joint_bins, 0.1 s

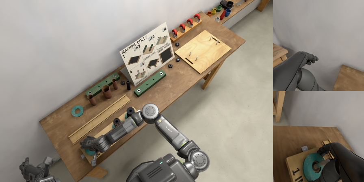R joints 95 -4 -94 88 -123 62 -122, 448 206 32, 1 1 -100, 74 67 2, 81, tips 15 -2 124, 24 94 126, 6 94 126, -10 43 56, -22 41 51. L joints 77 71 -24 125 -125 109 -88, 447 395 311, 54 -18 -82, -53 -83 -17, 96, tips 15 12 123, 21 -106 124, 4 -106 125, -13 -107 122, -28 -104 102. Torso joints 231. Base. Camera 99 62 1200, 40 -24 -89, -55 -83 -3

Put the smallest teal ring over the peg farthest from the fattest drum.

130 128 129 128 130 129 127 223 128 126 128 128 129 128 128 129 128 128 128 128 128 128 128 128 128 128 128 128 128 128 255 128 128 128 128 128 128 128 128 128 128 128 128 128 128 128 128 128 128 128
